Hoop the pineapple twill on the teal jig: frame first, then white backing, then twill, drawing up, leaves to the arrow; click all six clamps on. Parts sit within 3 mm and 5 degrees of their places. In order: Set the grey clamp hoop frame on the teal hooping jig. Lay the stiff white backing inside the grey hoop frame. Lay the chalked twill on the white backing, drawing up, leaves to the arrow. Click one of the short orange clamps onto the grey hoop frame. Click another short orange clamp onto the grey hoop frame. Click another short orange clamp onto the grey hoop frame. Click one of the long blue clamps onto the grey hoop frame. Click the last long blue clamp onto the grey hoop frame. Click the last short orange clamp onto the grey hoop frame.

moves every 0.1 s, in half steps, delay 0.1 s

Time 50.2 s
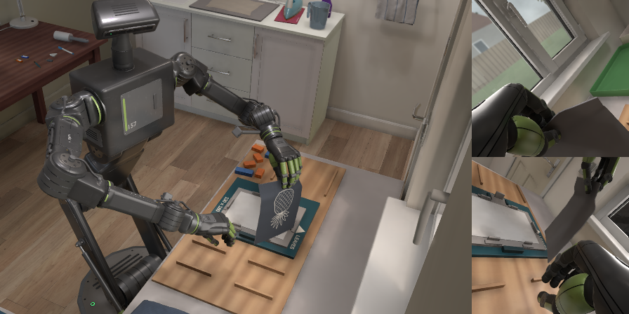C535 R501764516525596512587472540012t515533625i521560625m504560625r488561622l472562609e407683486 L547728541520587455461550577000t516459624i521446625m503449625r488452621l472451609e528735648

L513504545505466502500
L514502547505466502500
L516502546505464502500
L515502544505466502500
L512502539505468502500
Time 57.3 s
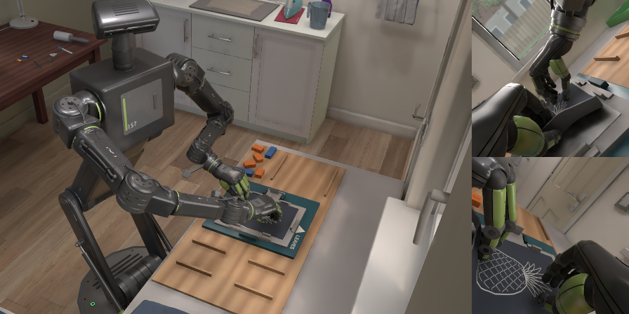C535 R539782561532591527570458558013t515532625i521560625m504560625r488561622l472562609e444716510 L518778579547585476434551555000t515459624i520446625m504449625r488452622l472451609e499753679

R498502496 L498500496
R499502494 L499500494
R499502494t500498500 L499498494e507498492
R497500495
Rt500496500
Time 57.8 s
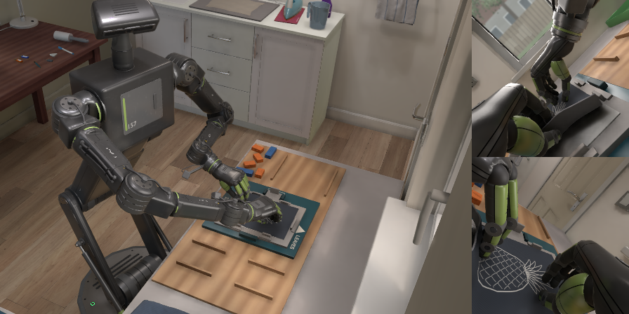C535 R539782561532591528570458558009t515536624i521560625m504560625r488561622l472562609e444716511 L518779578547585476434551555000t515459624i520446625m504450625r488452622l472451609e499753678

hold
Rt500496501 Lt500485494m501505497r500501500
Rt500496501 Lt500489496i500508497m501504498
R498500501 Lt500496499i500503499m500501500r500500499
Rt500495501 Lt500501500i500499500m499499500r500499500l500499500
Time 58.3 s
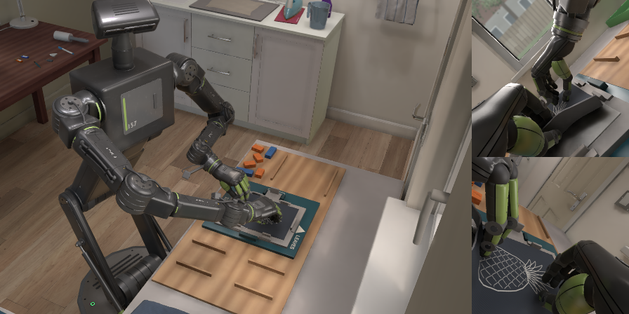C535 R539782560532591528570458558010t515535623i521560625m504560625r488561622l472562609e444716511 L518778578547585476434551555000t515460624i521446625m504449625r488452622l472451609e500753678

Rt499495502 L497496499t499503500i500497500m499497500r500496500l500496500
R497502499 L496496500t499505500i500495500m500495500r500495500l500495500
Rt499495502 L492492502t499510500i500490500m500488500r500487500l500486500
L487490505t500507500i500493500m500490500
Rt499494501 L481484508i500497500r500491500
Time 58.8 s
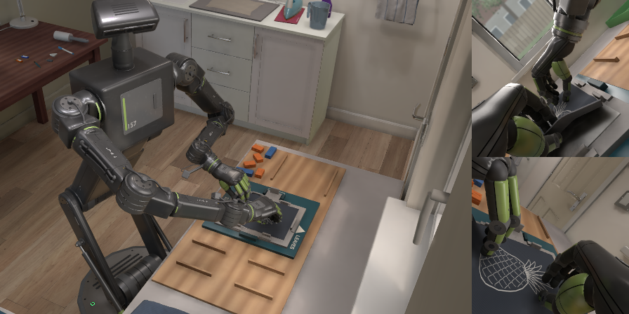C535 R539782560532591528570458558010t515535624i521560625m504560625r488561622l472562609e444716511 L518778579547585476434551555009t515466624i521440625m504443625r488445621l472444609e499753678

Rt499493501 L476480511l501496500
L474476512
L475474509l500499500
L485482506
Rt499492501
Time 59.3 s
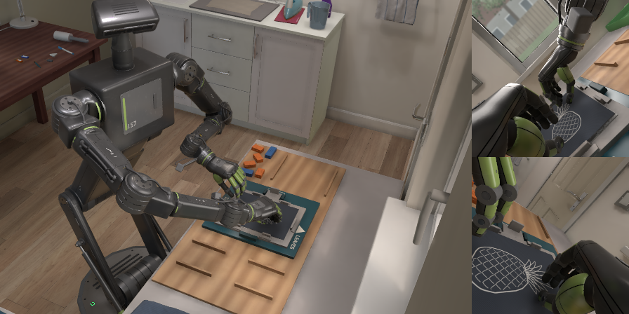C535 R539782560532591528570458558010t515535624i521560625m504560625r488561622l472562609e444716511 L512773581547585476434551555018t515470624i521437625m503436625r488437621l473434609e497754679

Rt498492502
hold
L497498499
hold
Rt499492501
L496498497
Rt498491501
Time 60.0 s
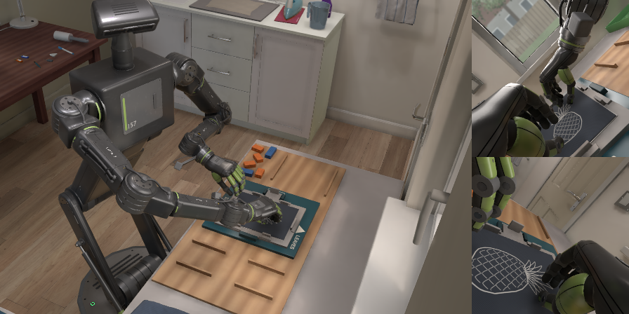C535 R539782560532591528570458558011t515534624i521560625m504560625r488561622l472562609e444716511 L512772582547585476434551555018t515470624i521437625m503436625r488437621l472434609e497754679

Rt498491502
hold
hold
R496490500 L512498498513504502500t500512500i500488500m501488500r500489500l501489500
R494474497498502501500 L527498499525510505500t500523500i500476500m501481500r500482501l498477500
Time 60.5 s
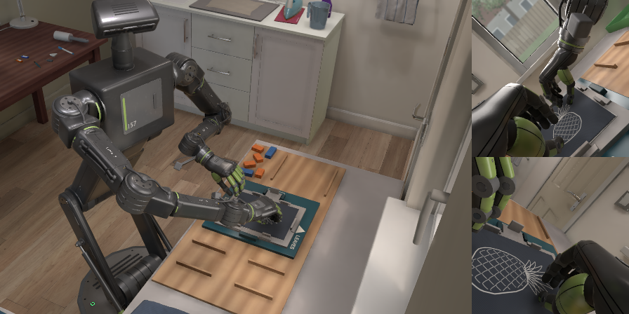C535 R539782561532591528570458558012t515533625i521560625m504560625r488561622l472562609e444716511 L512772581546586477434550556019t515471624i521436625m504436625r488436621l472434609e497754679

R490458481498508501500t500496500 L539498501538516507500i500479500l499480500
R480452463498512501500t501505499 L549498503547520511500m500488500r500487500l501489499e571462475
R467464438497514504500t501507498 L555496509549524515500r500492499e577450479
R459478420498516505500t501506499 L557498517548528517500
R456486415498516505500 L550498530545530521500
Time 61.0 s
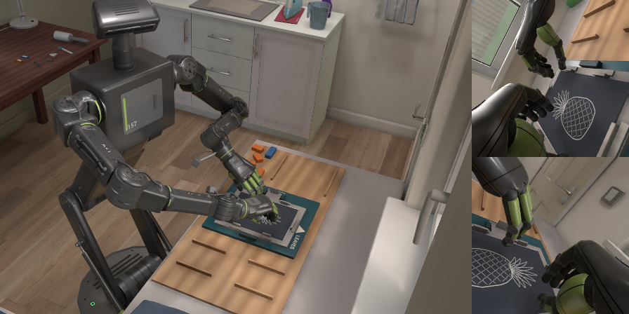C535 R534773550532592522576461551013t514531625i521560625m504560625r488561622l472562609e439705503 L525772584536593505444517581064t515493624i521413626m504414626r488414622l473411609e512746674

R455488413497516504500 L542498543541532526500
R455488413497516504500 L532500560536536528500
R456488415497514504500 L524500569531540531500
R456488415498514505500 L515500574524538532500
R455490413498516505500 L510500574518536533500
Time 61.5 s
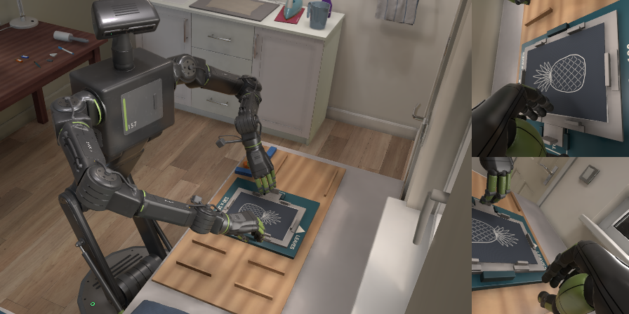C535 R522771525531594516585465540011t515533624i521560625m504560625r488561622l472562609e425697492 L535773599519594529476476594065t515493624i521413626m504414626r488413621l473411609e524726682

R455490413497516504500e453484480 L507500576514534534500
R456490415497516504500e452486483 L506500579506534533500
R460490422497514504500e461486487 L503502580494534531500
R467490434497512504500e468486492 L502502579482532526500
R474492452497508504500e479492495 L500506571473532517500
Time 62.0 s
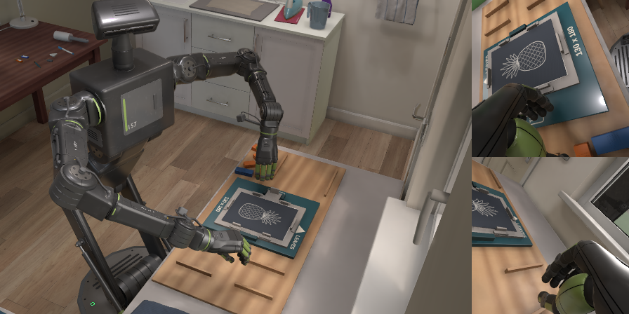C535 R511768502530595510591469528011t515533624i521560625m504560625r488561622l472562609e411692487 L537773621502596529516471594065t515493624i521413626m504414626r488413621l473411609e521706697

R484494470499506503500 L499512557466530509500
R490498482 L500520546466522505500
L499524537470516500500
L498524522481510499500
L497524506
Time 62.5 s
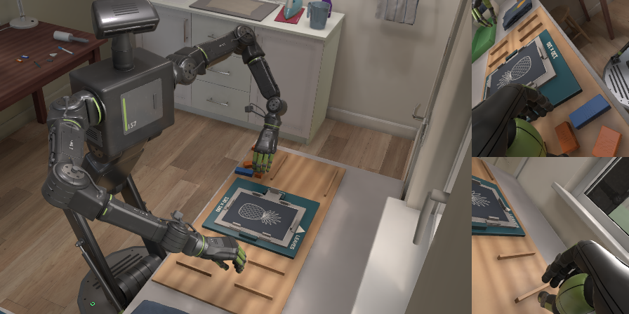C535 R508768496529596508592470524011t515533624i521560625m504560625r488561622l472562609e408691486 L538779633500600502536498593065t515493624i521413626m504414626r488413621l473411609e516686704

L496516500498502501500
hold
L497498499
hold
Lt500496500i500502500m500503500r500503500
L497506499t500494500i500504500m500505500r500505500l500503500
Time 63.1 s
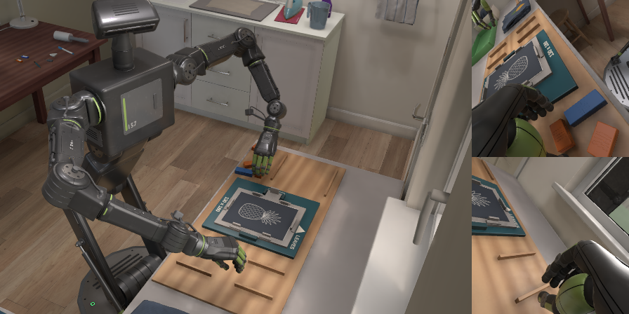C535 R508768496528596508592470524011t515533624i521560625m504560625r488561622l472562609e408691486 L538782633500600500538500593064t515493624i521413626m504414626r488413621l473411609e517688704

L496518497499498498500t500494500i500504500m500505500r500505500
L496526497499496498500t500495500i500504500m500505500r500505500l499503500
L497524499t500496500i500505500m500505500r500505500l499503500
L496516502t500496500i500505500m500506500r500505500l500504500
Lt500496500i500505500m500506500r500505500l500503500
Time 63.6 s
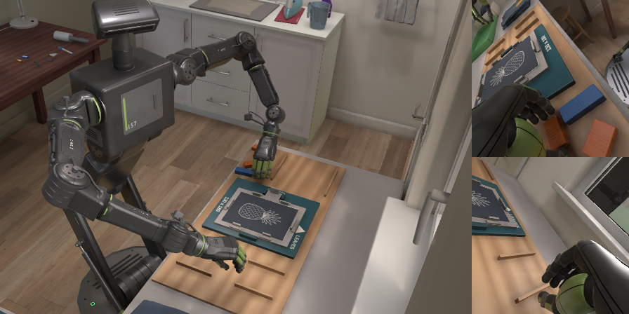C535 R508768496528596508592470524011t515533624i521560625m504560625r488561622l472562609e408691486 L538788633500600499536501593049t515485624i521420626m504422626r488421621l472417610e517692703

Lt500496500i500505500m500506500r500505500l500503500
L497496499t500496500i500505500m500506500r500505500l500503500
Lt500501500i500506500m500500499r500505500l500503500
Li500506500r500505500l500503500
Lt500492499i500503499m500504499r500505500l500510500
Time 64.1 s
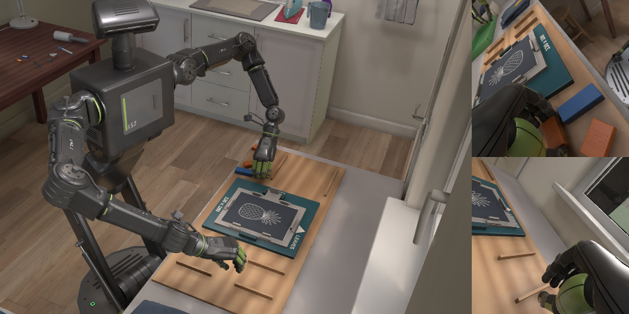C535 R508768496528596508592470524011t515533624i521560625m504560625r488561622l472562609e408691486 L537788633500600499536500593042t515484625i521427626m504427626r488429621l472422610e517693703

Lt501480497i500506498m500507499
Lt502472493i500511497m500508498
L498496501t502473493i500513497m500509497
Li500514497m500510498r500501500l500501500
Li499515497m500511497
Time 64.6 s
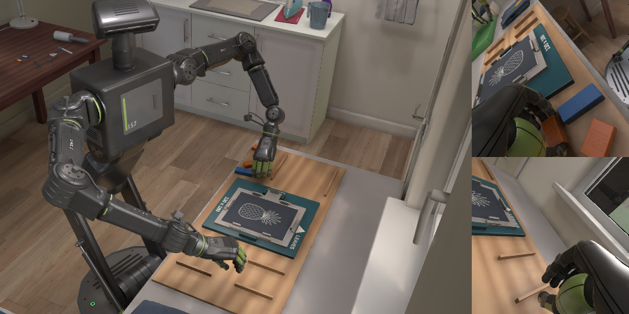C535 R508768496528596508592470524011t515533624i521560625m504560625r488561622l472562609e408691486 L538788633500600499536500593039t516480624i521427625m504427626r488433621l472431610e517692703

L498498501
Lt501476494
L498492501t502471491i500519495m501513496
L497478499500498500500t502468490i500520495
L498460496500492500500m501514496
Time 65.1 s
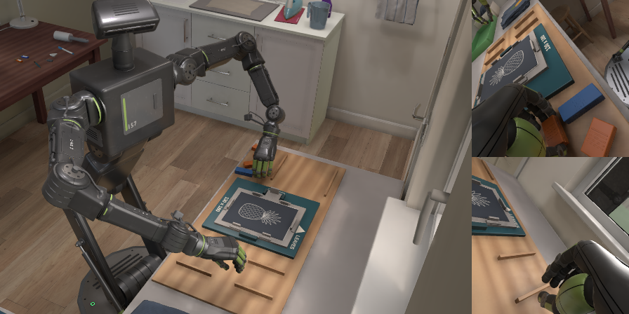C535 R508768496528596508592470524011t515533624i521560625m504560625r488561622l472562609e408691486 L538787633500600499536500593038t516480624i521427625m504427626r488434621l472432610e517692703

L497438490500478500500
L498432479500466500500
L497454456500464500500
L499478439500466500500
L499488430500468500500
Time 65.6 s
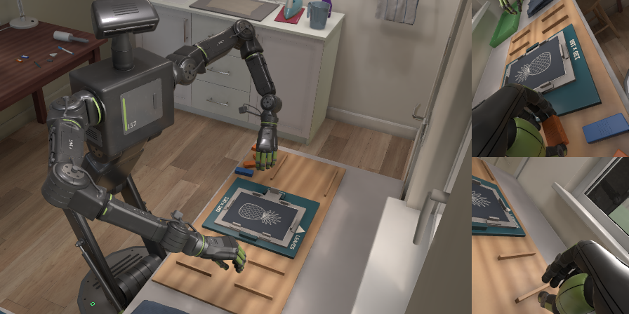C535 R508767496529596508592470524011t515533624i521560625m504560625r488561622l472562609e408691486 L538774626500600500512500599038t516480624i521427625m505427626r488434621l472432610e516681704

L498492428500470500500
L498496428500470500500
L498498424499466498500e501622486
L500498411499462498500
L501498402499458498500
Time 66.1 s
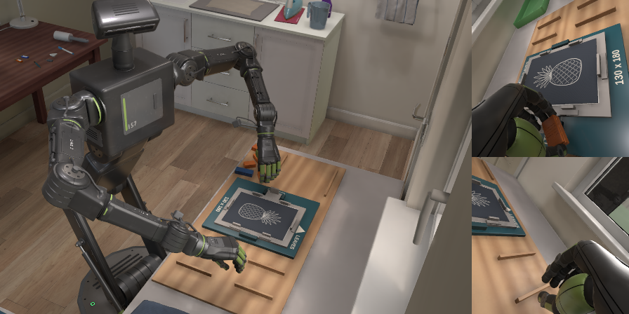C535 R508768496528596508592470524011t515533624i521560625m504560625r488561622l472562609e408691486 L537773606500600500482500598038t516480624i521427625m505427626r488434621l472432610e518701702

L502496394501456497500
L499496394501456497500
L499496394499458498500
L499498396499458498500
L497498397502458499500
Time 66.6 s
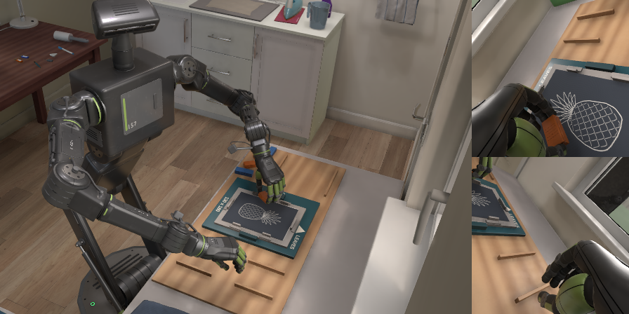C535 R508768496528596508592470524011t515533624i521560625m504560625r488561622l472562609e408691486 L538773577500600500445500583038t516480624i521427625m505427626r488434621l472432610e519739676

L497496397502458499500
L497496397499458498500
L496500404499460498500
L497508420501464497500
L498514442501470497500
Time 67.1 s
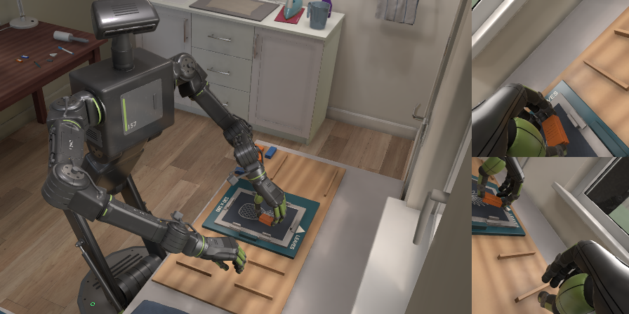C535 R508768496528596508592470524011t515533624i521560625m504560625r488561622l472562609e408691486 L538773549499600501417499555038t516480624i521427625m505427626r488434621l472432610e515750639

L498522471499478498500
L499522494497486499500
L499514503
hold
hold
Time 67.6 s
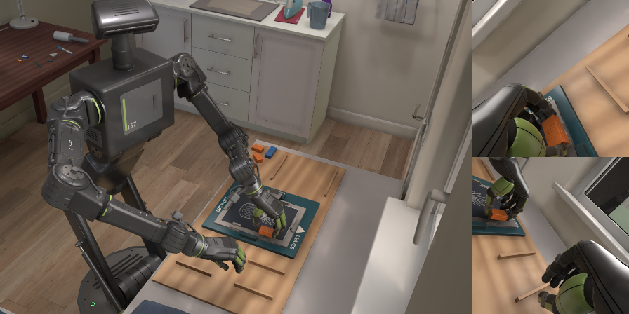C535 R508768496529595508592470524011t515533624i521560625m504560625r488561622l472562609e408691486 L538778543500600500409500542038t516480624i521427625m505427626r488434621l472432610e511751628

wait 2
Lm500515495
L500496504
hold
L502498504
hold
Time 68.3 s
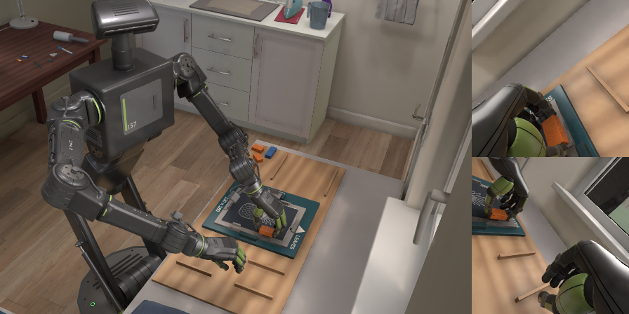C535 R508768496529595508592470524011t515533624i521560625m504560625r488561622l472562609e408691486 L538778544500600500409500542038t516480624i521427625m504427626r488434621l472432610e511751628

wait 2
L497500504500502500500
L497504504500504500500
L498506505500504500500
L500508504
L499508503
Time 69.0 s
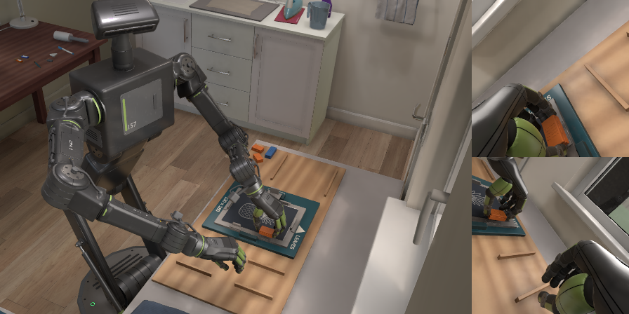C535 R508768496529595508592470524011t515533624i521560625m504560625r488561622l472562609e408691486 L538779544500600500410500544038t516480624i521427625m504427626r488434621l472432610e511752629

L498508501
L496508502
L497508504
L497508504
L496510505
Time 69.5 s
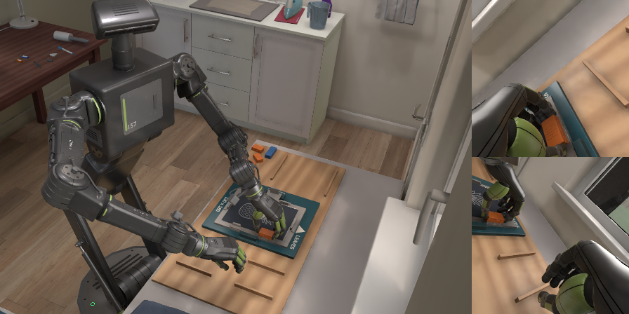C535 R508768496529596508592470524011t515533624i521560625m504560625r488561622l472562609e408691486 L538782544500600500410500544038t516480624i521427625m504427626r488434621l472432610e510752630

L496514505
L495518507
L493522508
L493526508
L493530508t503467490m500512497
